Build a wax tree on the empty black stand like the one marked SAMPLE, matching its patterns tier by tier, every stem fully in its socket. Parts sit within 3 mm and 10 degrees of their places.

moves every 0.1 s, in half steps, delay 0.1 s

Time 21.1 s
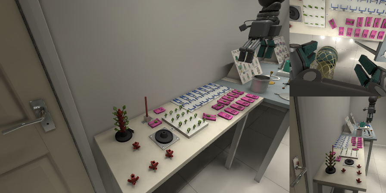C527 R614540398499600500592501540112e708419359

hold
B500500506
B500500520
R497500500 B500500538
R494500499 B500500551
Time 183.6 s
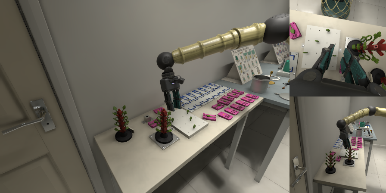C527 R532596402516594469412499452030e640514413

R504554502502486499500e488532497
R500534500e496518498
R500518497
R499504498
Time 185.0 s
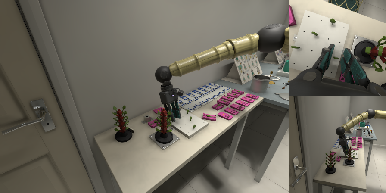C527 R532611402520594472418500443030e635523411

R502506499
R502504499500500500470
hold
R499500498
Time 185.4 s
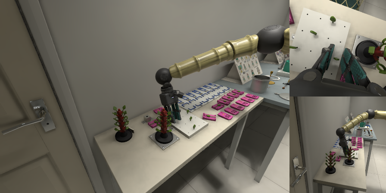C527 R532613403520594472418500443028e635523411

hold
R499498498
R499494498
R499486498
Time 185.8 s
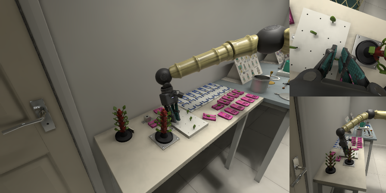C527 R532613403520594472418500443016e635523411

R499464498e510486503
R500438497500500503500e515476507
R506414484506500505500e529448509
R513400463515500511500e540424511
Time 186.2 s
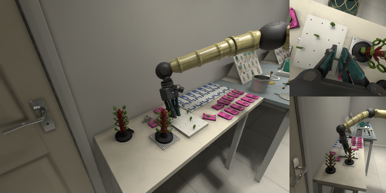C527 R532603402518594473418500443016e637520412

R521400443530500521500e560404511
R525404428540500528500e562392505
R521414413545500532500e549392492
R512424403546500533500e522396479
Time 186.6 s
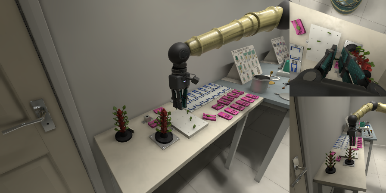C527 R537582388501600498418500443016e648500413

R487450399543500529500e478416466
R460474403534500523500e438442458
R450508437520500515500e431480466
R453530479e447510481
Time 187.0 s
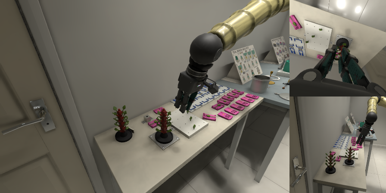C527 R532573367482595527418500443016e645481407

R471530501e471518494
R486516505e487512499
Re500506503
hold
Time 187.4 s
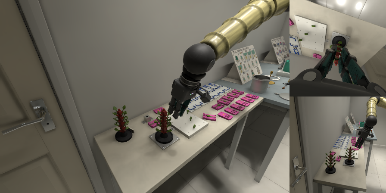C527 R527578367481594527418500443016e637483404

R498500501
R498500501
R500500500
hold
hold
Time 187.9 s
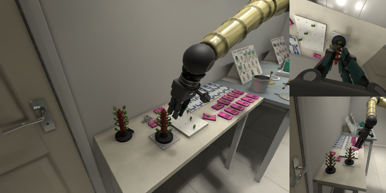C527 R527578367480594528418500443016e637484404

R497500500
R494502499
R493504497
R492506499
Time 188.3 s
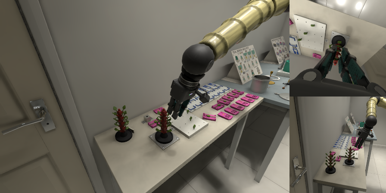C527 R526579367481594527418500443016e637484404

R491506501
R492506503
R495508503
R496510505
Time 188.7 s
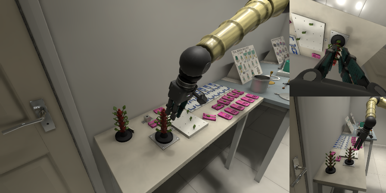C527 R524580367481594528418500443016e635484404

R495510506
R495512506
R496510505
hold
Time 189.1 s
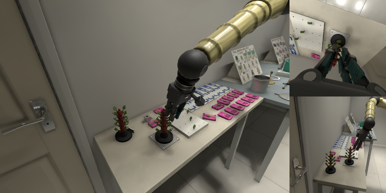C527 R523583369481594527418500443016e634486404

R498500501
R500500500e503508505
R500500500499500498500
hold
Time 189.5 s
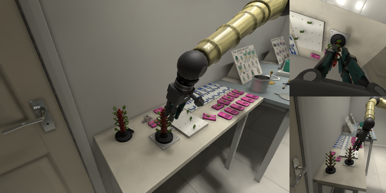C527 R523583369481594527418500443016e634487404

hold
hold
R500500500500500500513
R500500500
